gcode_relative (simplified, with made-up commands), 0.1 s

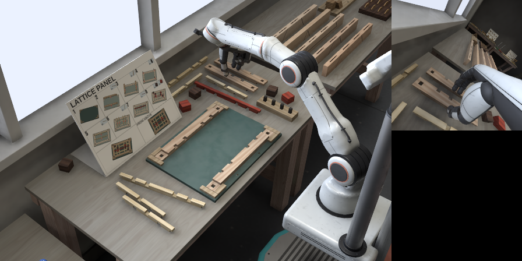R 739 -278 52, 0 -1 -100, -5 -100 1, 46, tips 22 33 177, 34 100 178, 9 101 178, -14 57 94, -30 56 84. Base. Camera -272 1230 1318, 47 -58 -67, -78 -62 0

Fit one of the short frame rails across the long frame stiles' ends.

G91 G1 X0.0 Y0.0 Z0.0 A0.0 B0.0 C0.0 S46.4
